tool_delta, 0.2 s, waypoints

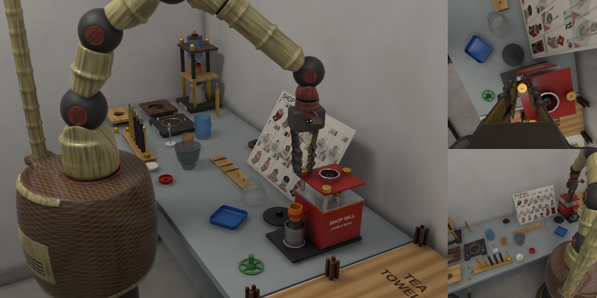R 213 691 1325, 0 100 0, 97 0 23, 23. Camera 907, -1 43 90, 100 2 0

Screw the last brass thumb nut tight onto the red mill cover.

R499499500500500557492
